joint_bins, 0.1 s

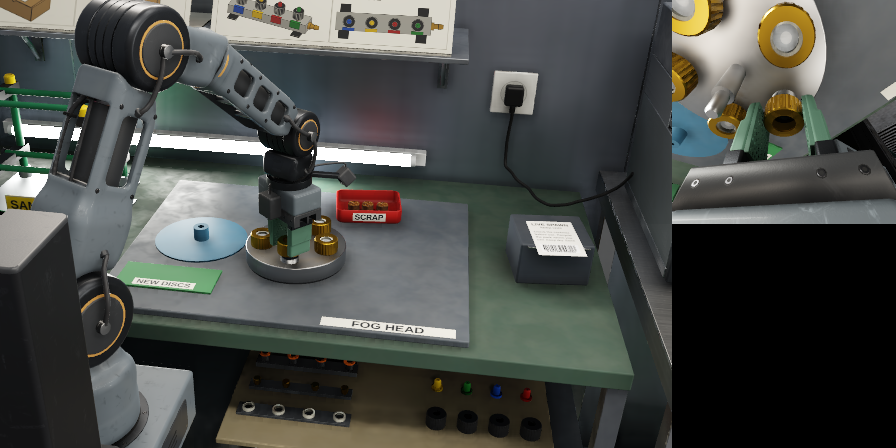R joints 27 19 111 0 50 -164, 431 -191 76, 0 0 -100, -68 -74 0, 36. Torso joints 454. Base. Camera -670 -404 698, 88 11 -47, 14 -99 3

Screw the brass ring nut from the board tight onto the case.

128 129 128 128 127 128 72 128 128 128 128
